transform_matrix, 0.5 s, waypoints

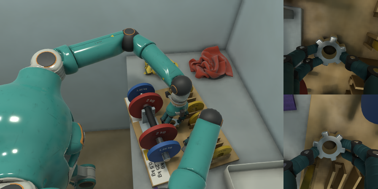R 585 -40 45, -1 0 -100, -46 89 0, 36, tips 0 -27 145, 12 24 147, -12 27 146. L 534 110 45, -1 0 -100, 96 28 -1, 31, tips 0 23 144, 12 -29 146, -12 -20 145. Base. Camera 349 -384 826, 7 65 -76, 99 -12 -1
right matrix: -0.887 -0.461 -0.011 0.585 -0.461 0.887 -0.003 -0.040 0.012 0.002 -1.000 0.045; gripper: 0.036; thumb: 0.000 -0.027 0.145; index: 0.012 0.024 0.147; middle: -0.012 0.027 0.146
left matrix: -0.283 0.959 -0.010 0.534 0.959 0.283 0.000 0.110 0.003 -0.009 -1.000 0.045; gripper: 0.031; thumb: 0.000 0.023 0.144; index: 0.012 -0.029 0.146; middle: -0.012 -0.020 0.145
base: 0.000 0.000 0.000

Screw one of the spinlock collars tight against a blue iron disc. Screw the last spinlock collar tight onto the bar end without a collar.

right matrix: -0.827 -0.521 -0.213 0.574 -0.560 0.798 0.222 -0.056 0.054 0.302 -0.952 0.090; gripper: 0.021; thumb: 0.000 0.003 0.132; index: 0.012 -0.002 0.136; middle: -0.012 0.005 0.138
left matrix: -0.521 0.854 0.005 0.548 0.822 0.503 -0.267 0.169 -0.230 -0.135 -0.964 0.106; gripper: 0.016; thumb: 0.000 -0.006 0.130; index: 0.012 0.001 0.135; middle: -0.012 -0.005 0.140
